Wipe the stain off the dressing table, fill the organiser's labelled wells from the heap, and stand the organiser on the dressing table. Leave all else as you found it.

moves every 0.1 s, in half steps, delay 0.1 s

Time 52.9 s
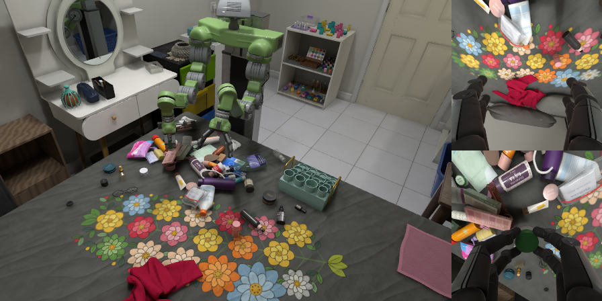C537 R439726555500600500517500401018t519483646i518518646m482517646r482483646e454691625 L497698509481587454596507473126t518574647i518426647m482426647r482574647e532693593

Ri502491497m502491497r502508497 B494509506
Ri502491497m502491497r502508497 B495508506
Ri502491497m502491497r502508498 B495507505
Ri502491497m502491497r502508498 B496506504
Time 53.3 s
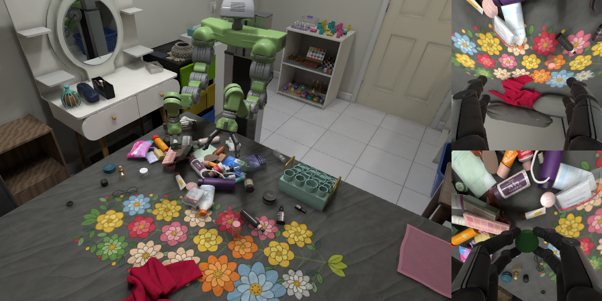C537 R446726553499600500518500402018t519483646i518518646m482517646r482483646e460691624 L504698509482587454596507474126t518574647i518426647m482426647r482574647e538693593

Ri502491497m502491497r502508498 B497506503
Ri502491497m502491497r502508497 B497505503
Ri502491497m502491497r502508497
Ri502491497m502491497r502508497
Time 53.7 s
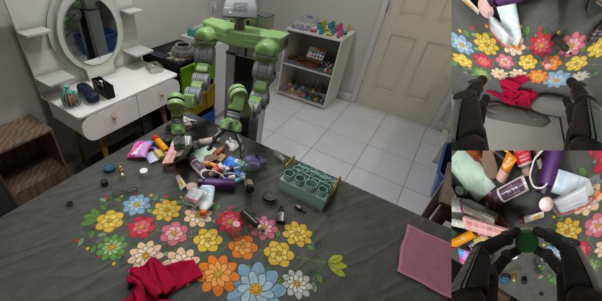C537 R450726553500600500519500402018t519483646i518518646m482517646r482483646e463691623 L509698508482587454597507475126t518574647i518426647m482426647r482574647e541693593

Ri502491497m502491497r502508497 B499503502
Ri502491497m502491497r502508497 B495508506
Ri502491497m502491497r502508497 B489516511
Ri502491497m502491497r502508497 B483525516
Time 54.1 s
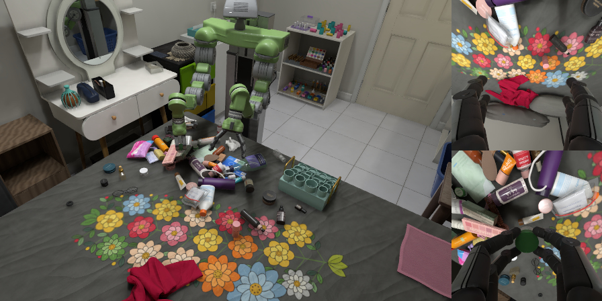C537 R453727552500600500520500402018t519483646i518518646m482517646r482483646e468691623 L513698508483587453597506477126t518574647i518426647m482426647r482574647e547693593

Ri502491497m502491497r502508497 B478533522
Ri502491497m502491497r502508497 B474540527
Ri502491497m502491497r502508498 B470545531
Ri502491497m502491497r502508498 B466550534
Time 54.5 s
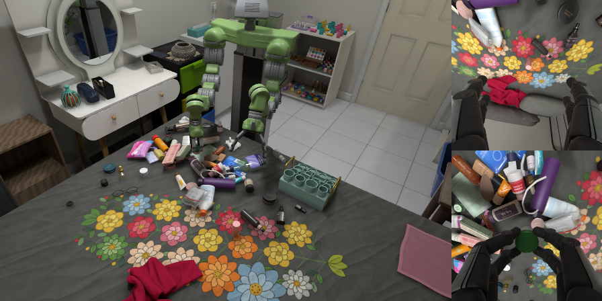C537 R476726549500600500526500403018t519483646i518518646m482517646r482483646e485691620 L538698509485587452598507482126t518574647i518426647m482426647r482574647e565693595

Ri502491497m502491497r502508498 B463554536
Ri502491497m502491497r502508497 B461557539
Ri502491497m502491497r502508497 B460558540
Ri502491497m502491497r502508497 B459559541
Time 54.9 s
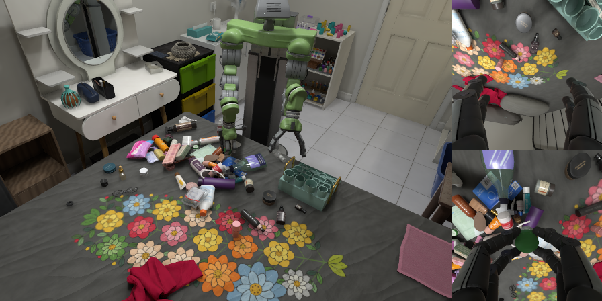C537 R517726546500600500536500407018t519483646i518518646m482517646r482483646e518691618 L583698512490587451599507492126t518574647i518426647m482426647r482574647e601693601

Ri502491497m502491497r502508497 B460559540
Ri502491497m502491497r502508497 B461557539
Ri502491497m502491497r502508497 B463554537
Ri502491497m502491497r502508497 B466550534
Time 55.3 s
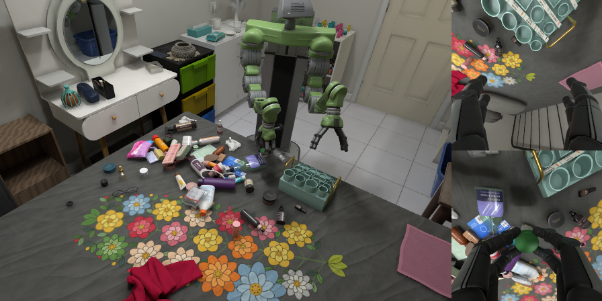C537 R563726548499600500547500412018t519483646i518518646m482517646r482483646e556691619 L633698522496587450600507504126t518574647i518426647m482426647r482574647e640693613

Ri502491497m502491497r502508497 B470545531
Ri502491497m502491497r502508497 B474539526
Ri502491497m502491498r502508498 B478532522
Ri502491497m502491498r502508498 B484525517
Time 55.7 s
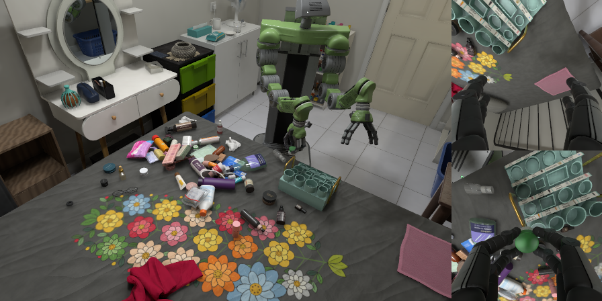C537 R599726553499600500554500416018t519483646i518518646m482517646r482483646e585692624 L670698534500587450599507513126t518574647i518426647m482426647r482574647e669693625

Ri502490497m502491497r502508498 B490516511
Ri502491497m502491497r502508497 B495508505
Ri502491497m502491497r502508497
Ri502491497m502491497r502508497
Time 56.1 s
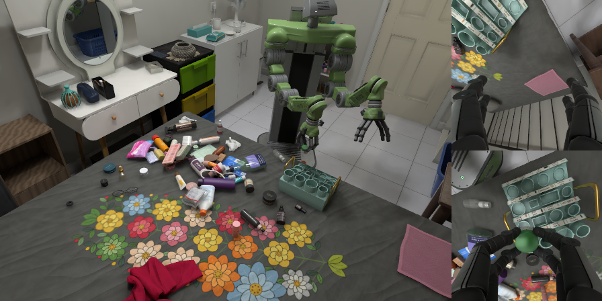C537 R613726556499600500557500418018t519483646i518518646m482517646r482483646e596692626 L685698540502587450598507517126t518574647i518426647m482426647r482574647e680693630

Ri502490497m502491497r502508497
Ri502490497m502491497r502508497
Ri502490497m502491497r502508497
Ri502490497m502491497r502508498
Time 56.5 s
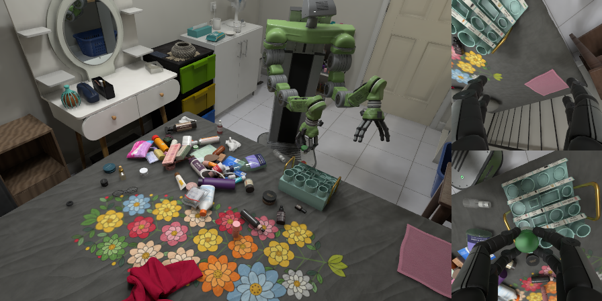C537 R612726556500600500557500418018t519483646i518518646m482517646r482483646e596691626 L684698539502587450598507517126t518574647i518426647m482426647r482574647e680693630

Rt499506498i502490497m502491497r502508498
Ri502490497m502491497r502508498
Ri502491497m502491497r502508497
Ri502491497m502491497r502508497
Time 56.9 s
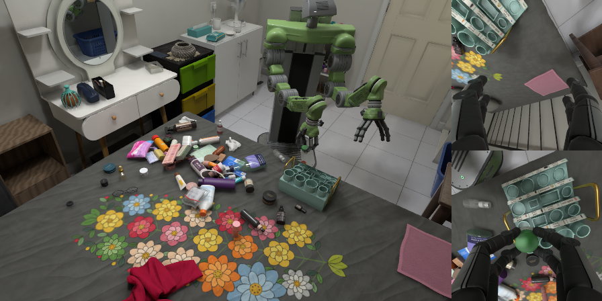C537 R613726556500600500557500418019t518483646i518518646m482517646r482483646e596691626 L684698540502587450598507517126t518574647i518426647m482426647r482574647e680693630

R501502506i502491497m502491497r502509497
R505512512500496500500i502491497m502491497r502508497
R512528523500490500500i502491497m502491497r502508497
R519544537500486500500i502491497m502491497r502508497
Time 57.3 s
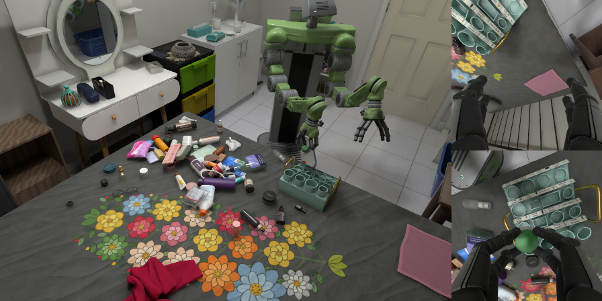C537 R614729558500600500560500420019t518483646i518518646m482517646r482483646e597694628 L684698540502587450598507517126t518574647i518426647m482426647r482574647e680693630

R524560546500482500500i502491497m502491497r502508497
R528568554500480500500i502491497m502491497r502508497
R527572559501480498500i502491497m502491497r502508497
R524572556501482498500i502491497m502491497r502508497
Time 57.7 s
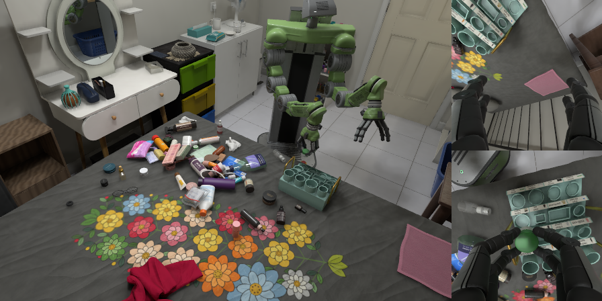C537 R619741567500600499569500428019t518483646i518518646m482517646r482483646e598704635 L684698540502587450598507517126t518574647i518426647m482426647r482574647e680693630

R520572554500482500500i502491496m502491496r502508497
R517572548500484500500i502491496m502491496r502508497
R514574543501486498500i502491497m502491497r502508497
R509572533501490498500i502491497m502491497r502508497
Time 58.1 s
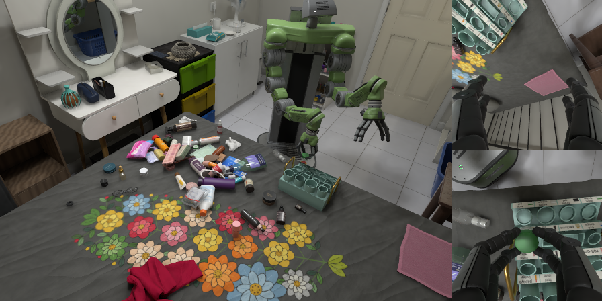C537 R623757577500600500577500437019t518483646i518517646m482517646r482483646e598717645 L684698540502587450598507517126t518574647i518426647m482426647r482574647e680693630

R505562522i502491497m502491497r502508497
R503546513500498500500i502491497m502491497r502508497
R501530506i502491497m502491497r502508497
R499514502i502491497m502491497r502508497
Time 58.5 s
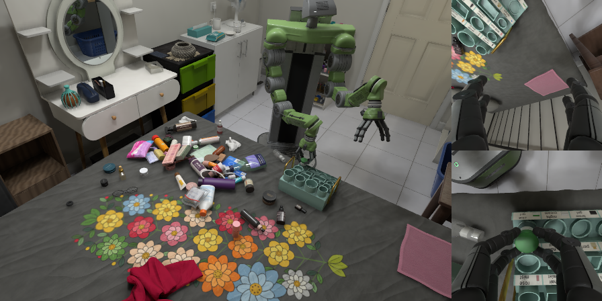C537 R625769581500600500580500440019t518483646i518518646m482517646r482483646e597725651 L684698540502587450598507517126t518574647i518426647m482426647r482574647e680693630

Ri502491497m502491497r502508497e496474507
R499498502i502491497m502491497r502508497
Ri502491497m502491497r502508497e496472507
Ri502491497m502491497r502508497e496472507
Ri502491497m502491497r502508497e495472506
Ri502491497m502491497r502508497e495472506
Ri502491497m502491497r502508497e495472506
Ri502491497m502491497r502508497
Ri502491497m502491497r502508497
R499500502t499507497i502491497m502491497r502508497
R499506502498498499500i502491497m502491497r502508497
R499510502i502491497m502491497r502508497
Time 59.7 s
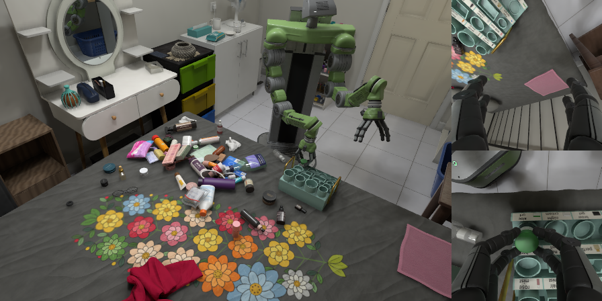C537 R625770581500600500580500440019t518483646i518518646m482517646r482483646e597725651 L684698540502587450598507517126t518574647i518426647m482426647r482574647e680693630

R499514502i502491497m502491497r502508498
R500516500i502491497m502491497r502508498
R500520500i502491498m502491497r502508498
R499518502i502491497m502491497r502508497
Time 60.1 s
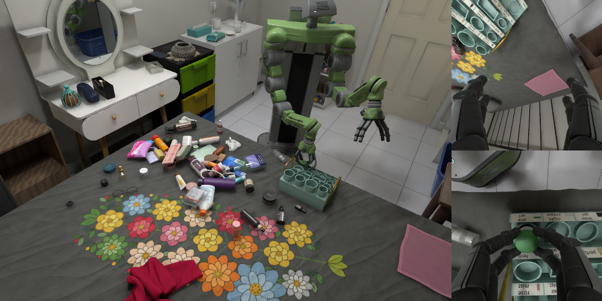C537 R625773581501600500580499440019t518483646i518518646m482517646r482483646e597726651 L684698540502587450598507517126t518574647i518426647m482426647r482574647e680693630

Ri502491497m502491497r502508497
Ri502491497m502491497r502508497
Ri502491497m502491497r502508497
Ri502491497m502491497r502508497
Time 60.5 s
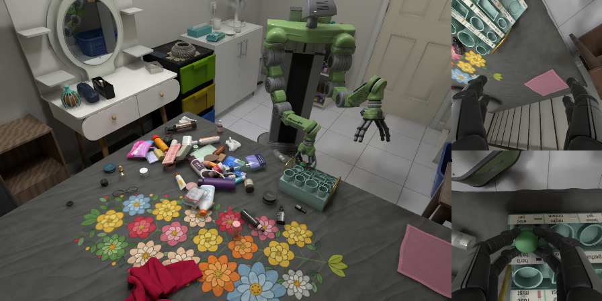C537 R625776581501600500580499440019t518483646i518518646m482517646r482483646e597727652 L684698540502587450598507517126t518574647i518426647m482426647r482574647e680693630

Rt500505498i501494498m501494498r501505498
Rt500501500i500499500m500499500r500501500
Rt500499500i500501500m500501500r500499500
Rt500499500i500501500m500501500r500499500
R499500502t500498500i500502500m500502500r500498500
Rt500497500i500502500m500502500r500498500
Rt500492500i500507500m500507500r500493500
Rt500488500i500512500m500512500r500487500
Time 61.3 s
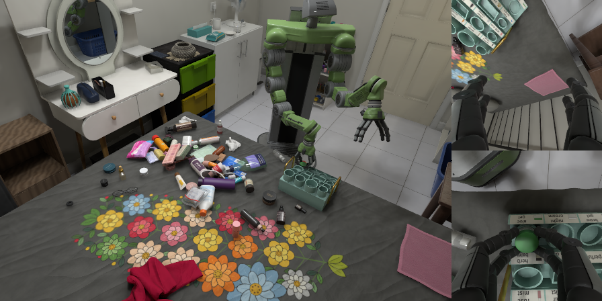C537 R625776581501600500580499440026t519479646i518521646m482521646r482480646e597727652 L684698540502587450598507517126t518574647i518426647m482426647r482574647e680693630

Rt500491500i500510500m500509500r500490500
Rt500496500i500505500
Rr500499500
hold
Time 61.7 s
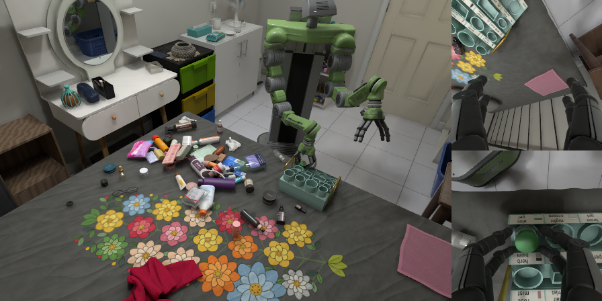C537 R625776581501600500580499440045t519469646i518531647m482530646r482469646e597727652 L684698540502587450598507517126t518574647i518426647m482426647r482574647e680693630

R499494502
R499482502
R499466502
R499444502
R499430502
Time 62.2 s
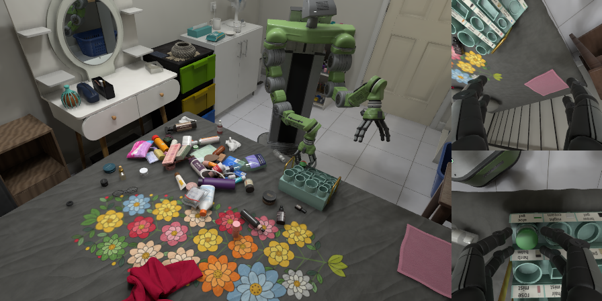C537 R625773581501600500580499440045t519469646i518531647m482530646r482469646e597726652 L684698540502587450598507517126t518574647i518426647m482426647r482574647e680693630

R500436500
R499456502
R499476502
hold
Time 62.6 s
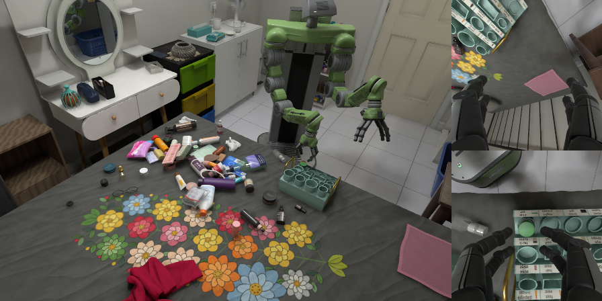C537 R625760581501600499580499440045t519470646i518531647m482530646r482469646e598722649 L684698540502587450598507517126t518574647i518426647m482426647r482574647e680693630

hold
hold
hold
R494482498t500499500i500501500m500502500r500499500
R486462491t500494500i500505500m500506500r500494500
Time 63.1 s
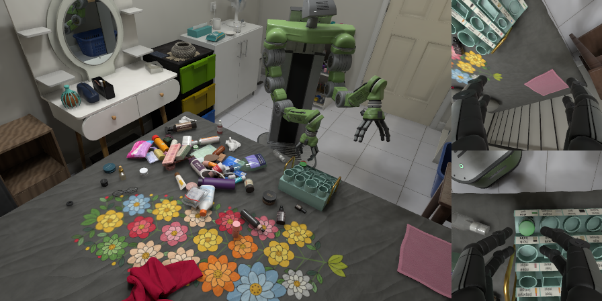C537 R625759581501600500580499440045t519470646i518531647m482530646r482469646e598722649 L684698540502587450598507517126t518574647i518426647m482426647r482574647e680693630

R477442481
R466432472500502500500t500496500
R451426462i500502500
R439428454
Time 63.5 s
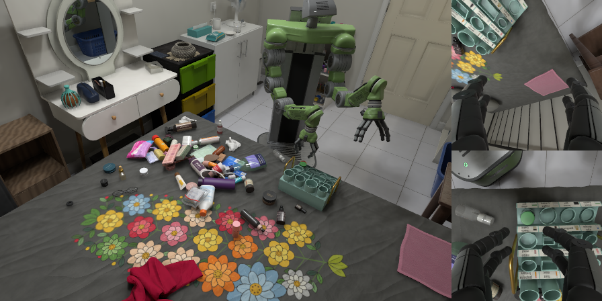C537 R620749577501600500580499440055t519464646i518535647m482535646r482464646e597715645 L684698540502587450598507517126t518574647i518426647m482426647r482574647e680693630

R425436453499502502500
R415448455
R409462463
R409474471500502500500
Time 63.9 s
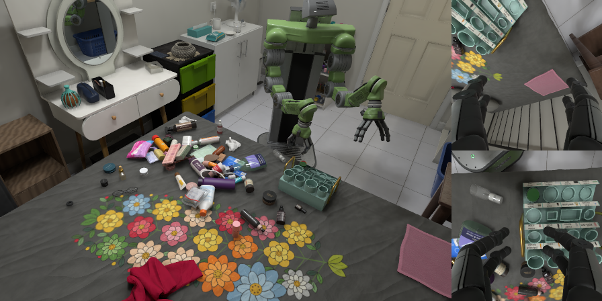C537 R605736567500600499579500439056t519464646i518536647m482536646r482464646e591702638 L684698540502587450598507517126t518574647i518426647m482426647r482574647e680693630

R423484480
R444492489
R470498498
hold
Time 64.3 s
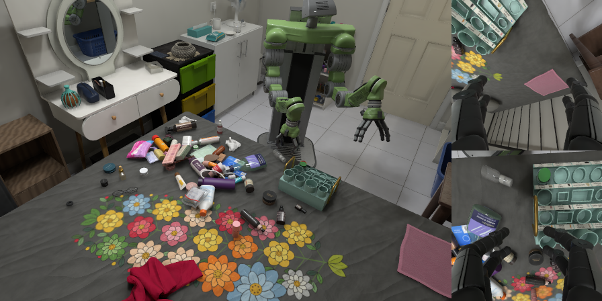C537 R590733562501600500579499438056t519464646i518536647m482536646r482464646e584698634 L684698540502587450598507517126t518574647i518426647m482426647r482574647e680693630

hold
R502498501
B500500501
B504496507
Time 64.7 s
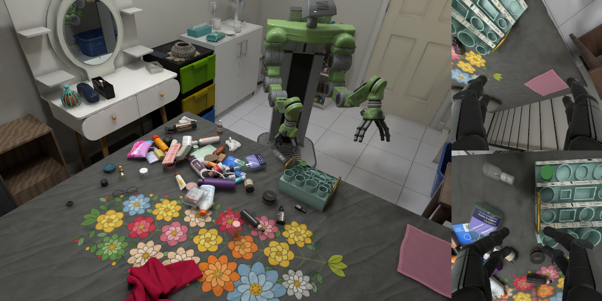C537 R588733562500600500579500438056t519464646i518536647m482536646r482464646e584698634 L684698540502587450598507517126t518574647i518426647m482426647r482574647e680693630

B510490520
B517482535
B524476548
B530470559
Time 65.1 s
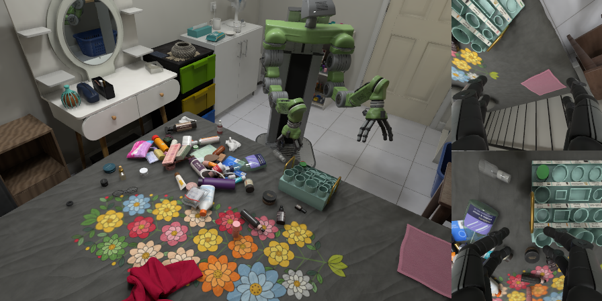C537 R593732557500600499582500443056t519464646i518536647m482536646r482464646e584698629 L690698540505587450597507522126t518574647i518426647m482426647r482574647e680693629

B535466568
R499498502 B538463574
B539463576
B539464576
